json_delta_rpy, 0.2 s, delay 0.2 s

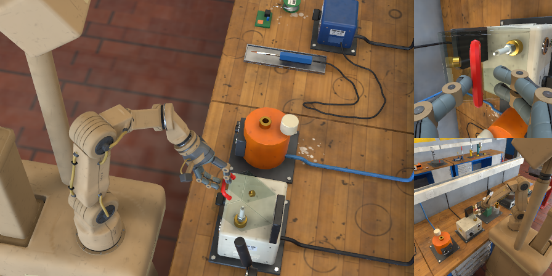R 330 147 1173, 64 -14 -75, -76 -1 -65, 20, tips 0 -18 123, 10 16 123, -10 17 123. Camera 418 -695 2510, -9 58 -81, 98 19 3

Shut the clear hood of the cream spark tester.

{"arm": {"position": {"x": -8.4, "y": 0.7, "z": -28.8}, "rotation": {"roll": -1.0, "pitch": 1.1, "yaw": -0.8}, "grip": 0.18}}
